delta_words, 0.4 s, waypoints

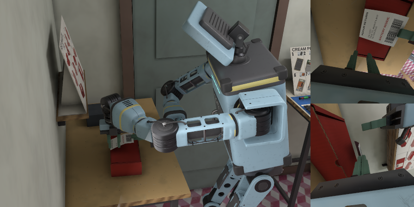R -95 968 1376, -99 6 -13, -6 -100 -2, 0. L -175 944 1285, 0 100 -1, 99 0 12, 28. Base. Camera 1089, 0 50 87, 100 0 0

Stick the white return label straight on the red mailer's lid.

R right 2 down 1 near 5 tipaway 0 open 1 L away 1 tipaway 0 B500500500
